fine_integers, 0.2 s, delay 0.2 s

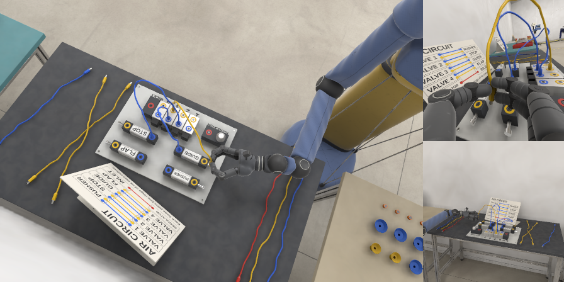R 752 -553 141, 51 -84 -17, -85 -46 -27, 1, tips 0 -15 158, 15 4 161, -15 12 160. Base. Camera 1057 -478 1251, -32 -10 -94, -56 82 10
75182,-55290,14059,16669,-12798,16449,51,0,-1454,15838,1517,445,16117,-1517,1247,16027,0,0,0

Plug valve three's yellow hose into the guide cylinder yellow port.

74452,-58276,12490,15469,-10756,15512,0,0,186,14730,1517,-1102,15080,-1517,-238,15190,6,0,0
